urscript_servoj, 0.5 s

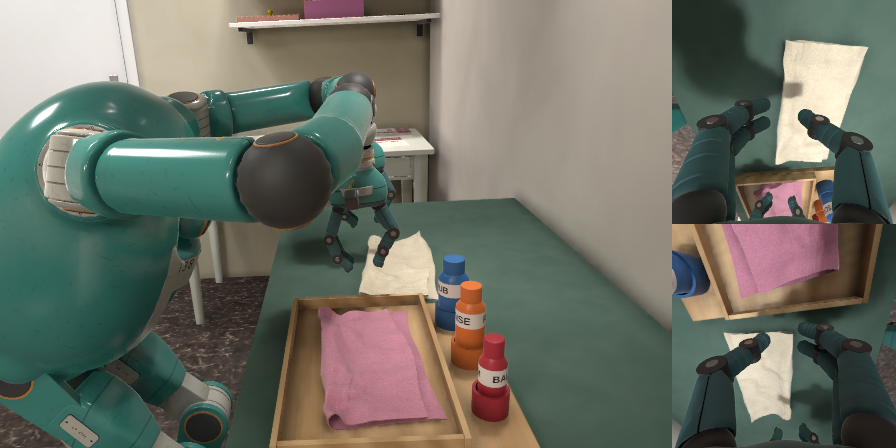R joints 109 64 -63 120 94 -96 -94, 447 -129 866, 5 -1 -100, -100 9 -5, 30, tips 0 -24 146, 12 23 147, -12 23 147. L joints 113 55 -65 113 -87 95 79, 461 72 871, 5 -1 -100, 99 -9 5, 30, tips 0 24 145, 12 -23 147, -12 -23 147. Torso joints 349. Base. Camera 419 -942 1196, -1 95 -32, 100 0 -4
servoj([1.8964, 1.1121, -1.0955, 2.0967, 1.6353, -1.6765, -1.6350]) # right
rq_move(195) # right
set_thumb([0.000, -0.024, 0.146]) # right
set_index([0.012, 0.023, 0.147]) # right
set_middle([-0.012, 0.023, 0.147]) # right
servoj([1.9720, 0.9527, -1.1430, 1.9713, -1.5159, 1.6599, 1.3783]) # left
rq_move(194) # left
set_thumb([0.000, 0.024, 0.145]) # left
set_index([0.012, -0.023, 0.147]) # left
set_middle([-0.012, -0.023, 0.147]) # left
set_torso([0.349])
set_base([0.000, 0.000, 0.0000])

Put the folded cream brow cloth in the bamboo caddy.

servoj([1.9287, 0.9470, -1.1417, 1.9579, 1.6339, -1.6788, -1.5981]) # right
servoj([1.8991, 1.0660, -1.1329, 1.9501, -1.4949, 1.6482, 1.2242]) # left
rq_move(195) # left
set_base([0.000, 0.000, 0.0001])
